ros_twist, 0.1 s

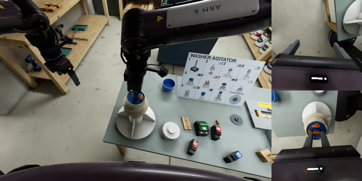R 430 15 1032, 0 -1 -100, -99 14 0, 25. L 502 339 1022, 0 0 -100, -50 -87 0, 110. Base. Camera 129 5 1463, 58 3 -81, 5 -100 0

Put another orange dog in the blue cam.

right_twist: {linear: {x: 0.018, y: 0.095, z: -0.036}, angular: {x: -0.01, y: 0.01, z: 0.04}}
right_gripper: {position: 0.000}
left_twist: {linear: {x: 0.000, y: 0.000, z: 0.000}, angular: {x: 0.00, y: 0.00, z: 0.00}}
left_gripper: {position: 0.110}
cmd_vel: {linear: {x: 0.000, y: 0.000}, angular: {z: 0.00}}
